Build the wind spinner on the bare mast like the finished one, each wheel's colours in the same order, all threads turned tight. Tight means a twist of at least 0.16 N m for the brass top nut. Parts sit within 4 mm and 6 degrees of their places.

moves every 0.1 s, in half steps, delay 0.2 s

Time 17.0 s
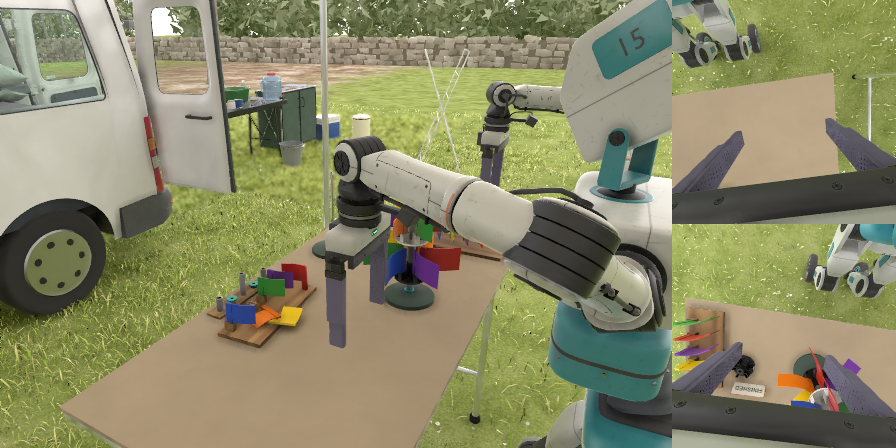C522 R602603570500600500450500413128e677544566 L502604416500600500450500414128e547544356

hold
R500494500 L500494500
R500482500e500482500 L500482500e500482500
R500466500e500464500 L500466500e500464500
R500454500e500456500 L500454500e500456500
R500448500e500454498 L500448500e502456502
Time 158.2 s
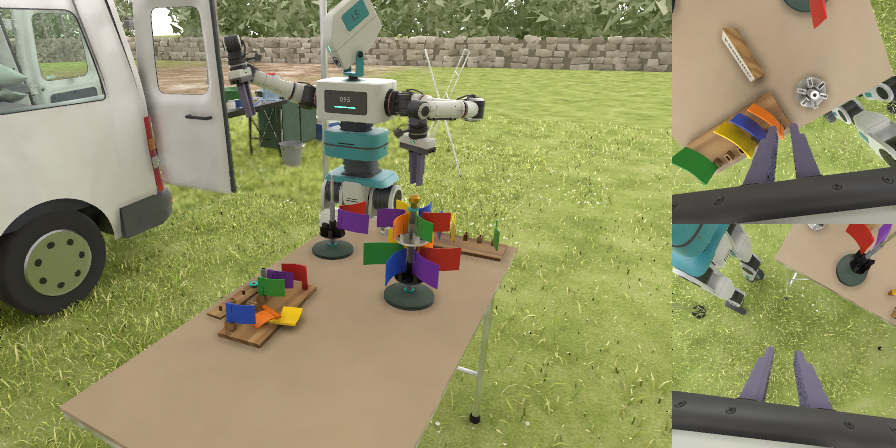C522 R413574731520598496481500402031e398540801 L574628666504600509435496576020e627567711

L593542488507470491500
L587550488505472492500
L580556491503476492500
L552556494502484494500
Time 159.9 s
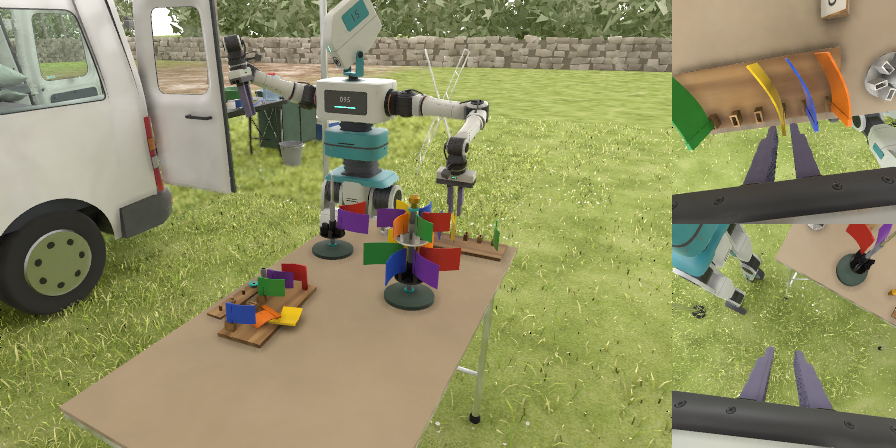C522 R414574731519598496481500402031e398540801 L605656663509598518413499549020e631572715

L500500500
hold
L500500500502500500480
L500500500
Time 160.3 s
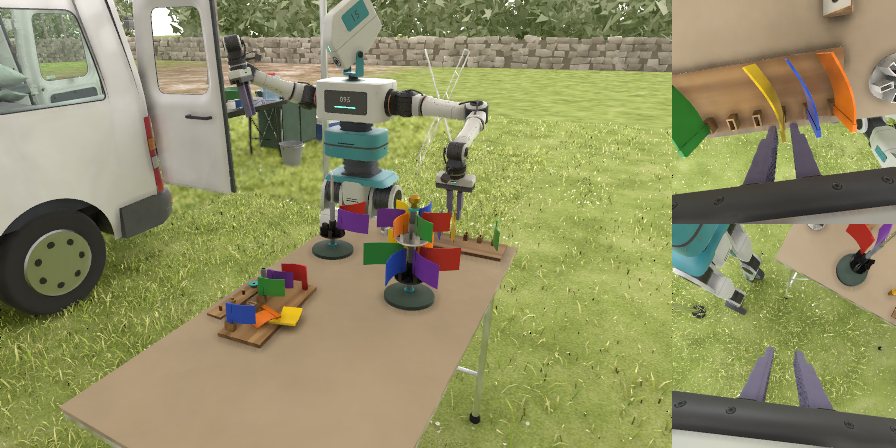C522 R413574731520598496481500402031e398540801 L604658663509598518413499549020e631572715

hold
hold
hold
hold
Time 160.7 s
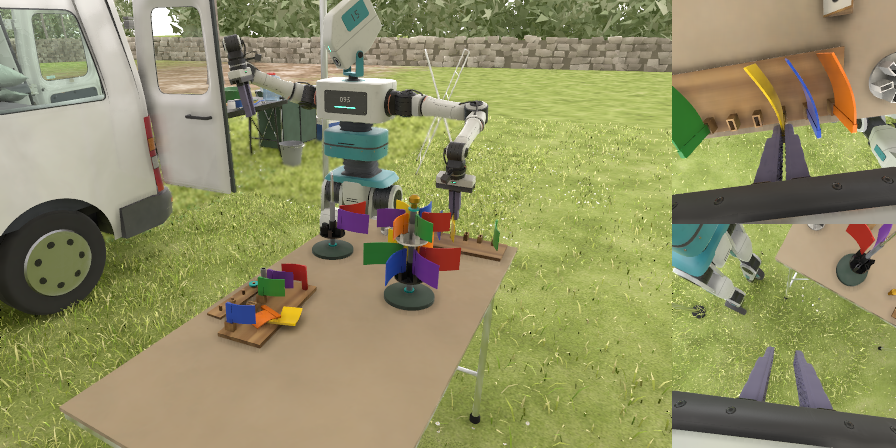C522 R414574731520598496481500402031e398540801 L604658663510598519413499549005e631572715

L500474500
L498446500
L492420499498502502500
L484404499500508500500
Re500500500 L470402498500516500500e491482491
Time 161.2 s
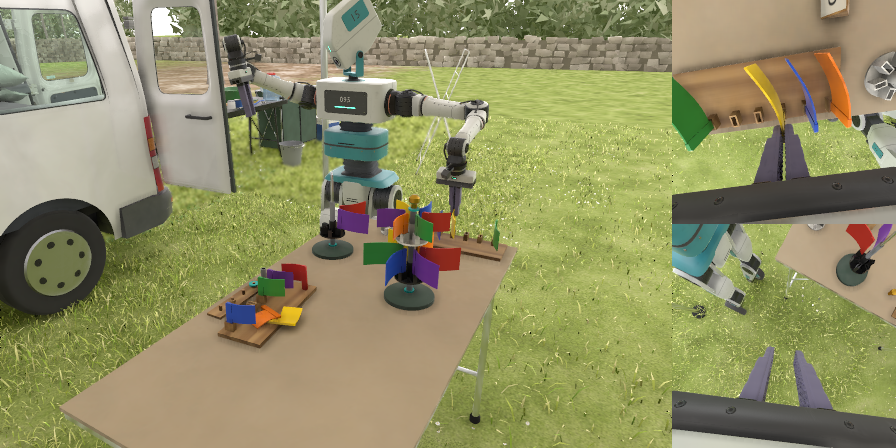C522 R414574731519598496481500402031e398540801 L604650663509598518413499550005e632571716

L452408497500524500500
L440416496500530500500
L434424497502534498500
L429434495500536500500
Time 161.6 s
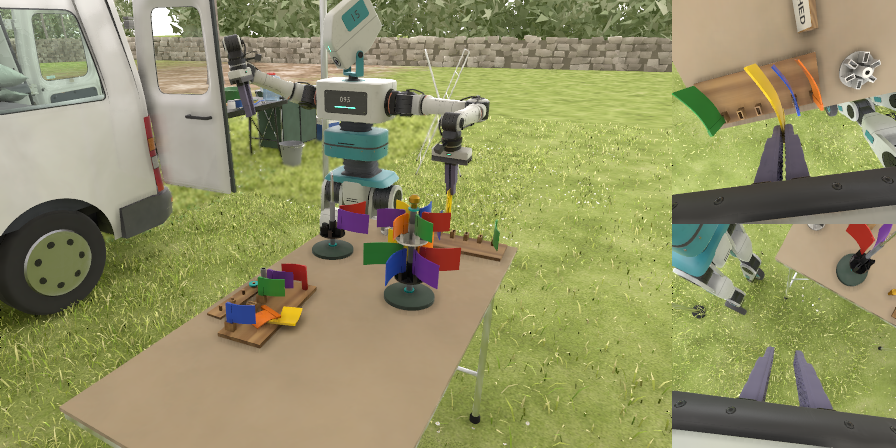C522 R414574731519598496481500402031e398540801 L596629662511598516421499562005e629567713

L425444493500536500500
L421452493500536500500
L417460494500536500500
L413468494500536502500e446468466
